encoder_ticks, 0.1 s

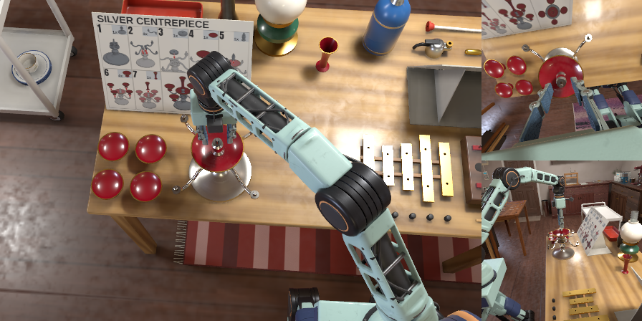R joints -41 39 4 66 -2 76 39, 458 414 256, -2 -1 -100, 11 -99 1, 46. Torso joints 340. Base. Camera -19 340 1381, 35 1 -94, 5 -100 1
1576,2494,2095,2796,2022,2915,2493,46,340,0,0,2048

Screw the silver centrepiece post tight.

1576,2504,2095,2836,2022,2864,2495,46,340,0,0,2048
